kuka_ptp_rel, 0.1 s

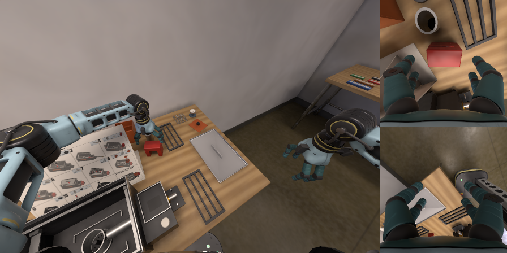R joints -24 76 26 125 -100 99 35, 353 -389 219, 0 0 -100, -99 12 0, 74, tips 19 -45 131, 19 45 131, -19 45 131, -19 -45 131. L joints 79 38 -93 78 -96 79 -46, 544 207 132, -1 0 -100, 6 -100 0, 106, tips 18 61 131, 19 -61 131, -19 -60 131, -19 61 131. Torso joints 730. Base. Head 0 47. Camera 133 -1 670, 68 0 -73, 0 -100 0

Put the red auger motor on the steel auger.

R: GRIP(74.3)
L: PTP_REL {A1 -0.30, A2 -0.14, A3 -0.13, A4 -0.22, A5 -0.29, A6 -0.51, A7 -0.26}
L: GRIP(95.8)
L: SET_thumb({thumb_x 0.5, thumb_y -4.6, thumb_z 1.0})
L: SET_index({index_x 0.0, index_y 6.5, index_z 1.5})
L: SET_middle({middle_x 0.0, middle_y 6.7, middle_z 1.6})
L: SET_ring({ring_x 0.0, ring_y -6.7, ring_z 1.6})
